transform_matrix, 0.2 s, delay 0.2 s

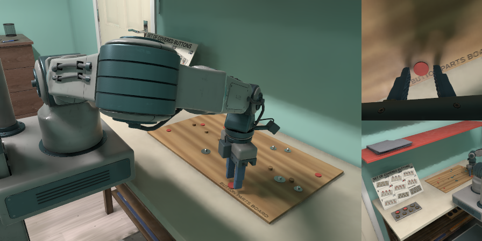R 383 -264 32, 0 -1 -100, -33 -95 1, 37. Base. Camera -82 -683 484, 52 74 -43, 83 -56 2
matrix: 0.945 -0.326 -0.001 0.383 -0.326 -0.945 -0.008 -0.264 0.002 0.008 -1.000 0.032; gripper: 0.037
base: 0.000 0.000 0.000

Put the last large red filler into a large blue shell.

matrix: 0.945 -0.326 -0.001 0.383 -0.326 -0.945 -0.007 -0.263 0.001 0.007 -1.000 0.021
